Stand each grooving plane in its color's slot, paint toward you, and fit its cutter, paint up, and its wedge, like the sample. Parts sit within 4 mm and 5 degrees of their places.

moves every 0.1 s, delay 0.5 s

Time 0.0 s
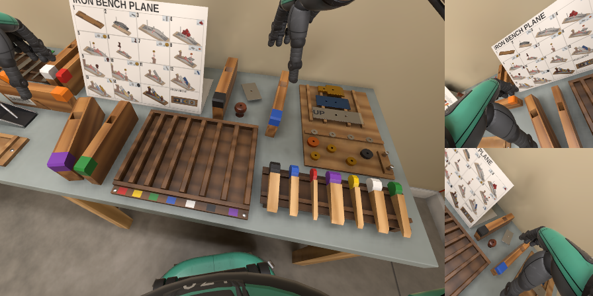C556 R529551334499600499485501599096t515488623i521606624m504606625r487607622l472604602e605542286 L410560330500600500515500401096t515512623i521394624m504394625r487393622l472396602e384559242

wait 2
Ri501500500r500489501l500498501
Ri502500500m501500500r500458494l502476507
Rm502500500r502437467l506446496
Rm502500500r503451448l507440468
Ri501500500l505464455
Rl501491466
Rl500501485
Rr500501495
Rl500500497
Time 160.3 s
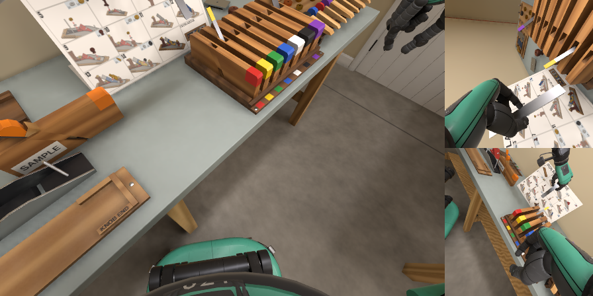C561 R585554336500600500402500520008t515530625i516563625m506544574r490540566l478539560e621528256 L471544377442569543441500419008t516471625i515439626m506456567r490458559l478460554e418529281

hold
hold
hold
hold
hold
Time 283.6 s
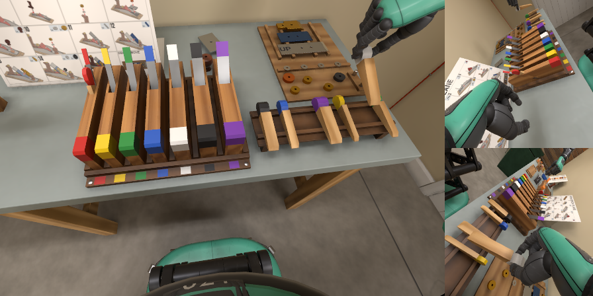C561 R569557336497597526401501485007t515531624i515561625m506545563r490543556l478542551e624534257 L389554306500600500412500453018t515476625i515430626m507457574r490460566l479461560e373532220

R443497501510500502500
R443497501510500502500e479511527
R443497502511500502500
R443497502511500502500
R443497502510499502500
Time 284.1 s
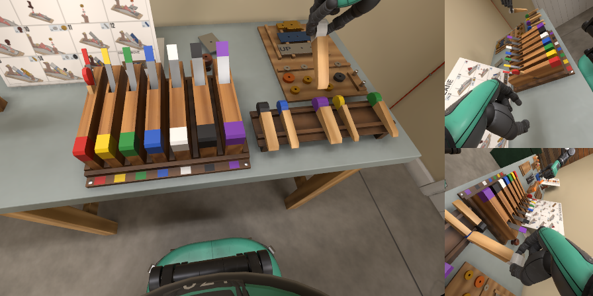C561 R543549338494590544401500486007t515531624i515561625m506545563r490543556l478542551e619539266 L389554306500600500412500453018t515476625i515430626m507457574r490460566l479461560e374532220

R443497502510500502500
R444498502511500502500
R444498501511500502500
R444499502510500501500
R445501502510500501500
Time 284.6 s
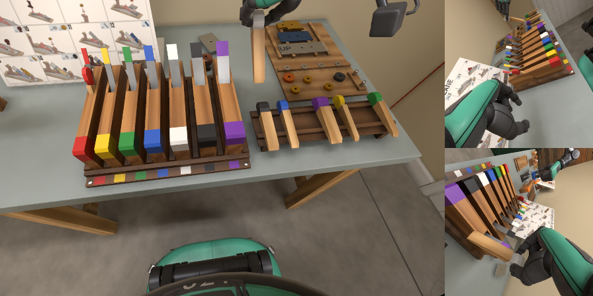C561 R514547339492580559401500486007t515531624i515561625m506545563r490543556l478542551e607545280 L389554306500600500412500453018t515476625i515430626m507457574r490460566l479461560e374532220

R457508502508500501500
R477517501505500501500
R493519501
R500512500
hold
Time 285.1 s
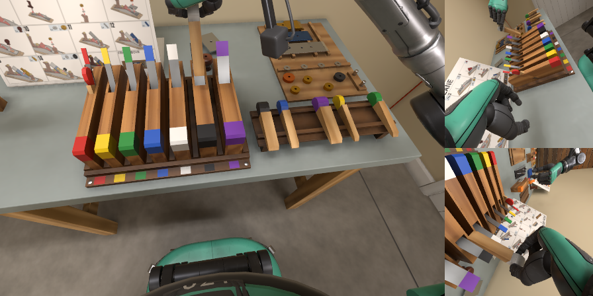C561 R485545340490569572401500486007t515531624i515561625m506545563r490543556l478542551e587549293 L389554306500600500412500453018t515476625i515430626m507457574r490460566l479461560e373532220

hold
hold
R499504502
R498508504
R497509504
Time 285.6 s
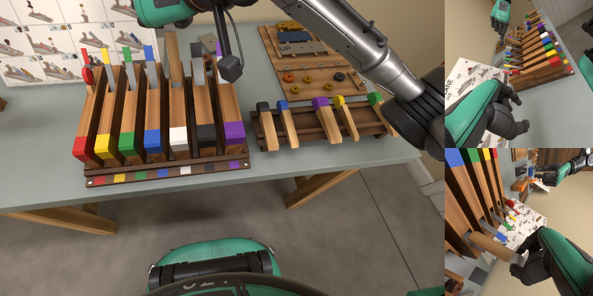C561 R476551341489564576401500486007t515531624i515561625m506545563r490543556l478542551e579552295 L389554306500600500412500453018t515476625i515430626m507457574r490460566l479461560e373532220

R497506503
R497505503
R498504503
R498504502
R497503502
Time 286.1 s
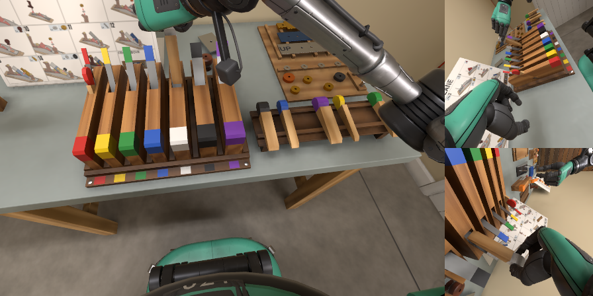C561 R475553342489564576401500486007t515531624i515561625m506545563r490543556l478542551e579553295 L389554306500600500412500453018t515476625i515430626m507457574r490460566l479461560e373532220

R498504501
R500504500
R501506497
R502506495
R502507493
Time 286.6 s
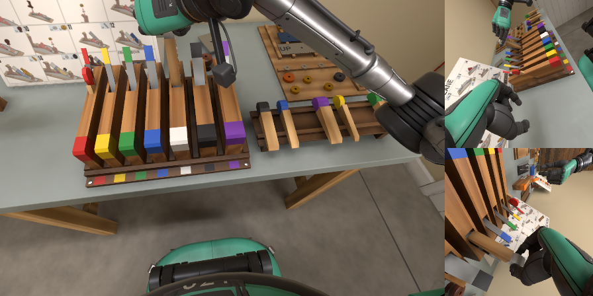C561 R474556343489564576401500486007t515531624i515561625m506545563r490543556l478542551e578554295 L389554306500600500412500453018t515476625i515430626m507457574r490460566l479461560e374532220

R502507493
R502505495
hold
hold
hold
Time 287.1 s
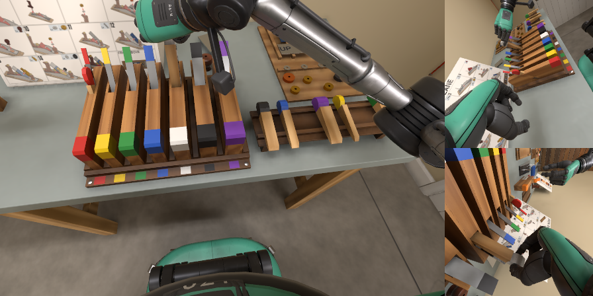C561 R474558342489564576401500486007t515531624i515561625m506545563r490543556l478542551e579556294 L389554306500600500412500453018t515476625i515430626m507457574r490460566l479461560e374532220

R500503498t503523491i504478491
R500508496499499500500t503527489i505475489
R501512492t503527489i505474489
R502514490499500500500
R502516487
R502516486
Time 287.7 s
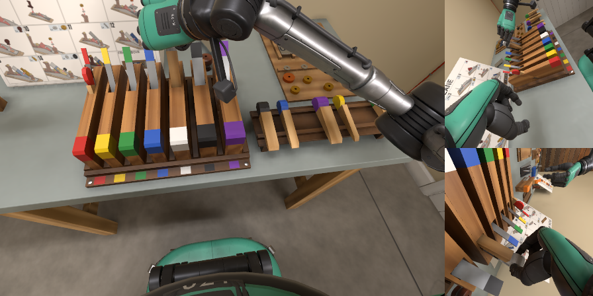C561 R475560341489564576401500486007t515531624i515561625m506545563r490543556l478542551e580557293 L389554306500600500412500453018t515476625i515430626m507457574r490460566l479461560e374532220

R502513488
R501510490
R501509490
R501507491
R500504493t504525490i505474489
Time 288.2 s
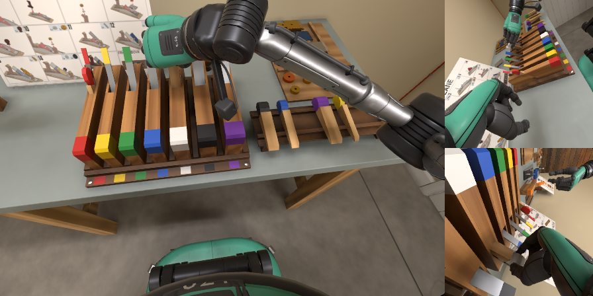C561 R475567336489565575401499486006t515532624i515561625m506545563r490543556l478542551e582560291 L389554306500600500412500453018t515476625i515430626m507457574r490460566l479461560e374532220

hold
hold
Rt505524491i505475490
hold
R500500497
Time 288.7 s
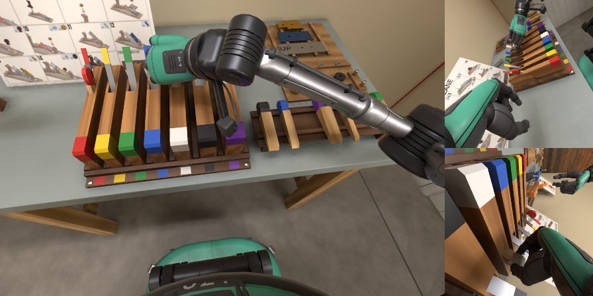C561 R476572333489565575401499486006t514532624i515562625m506545563r490543556l478542551e584563288 L389554306500600500412500453018t515476625i515430626m507457574r490460566l479461560e374532220

R500500499
R500499501t504523491i504477490
R499499502t504522492i504477491
R499498501
Rt503524491i504477490
R500498501
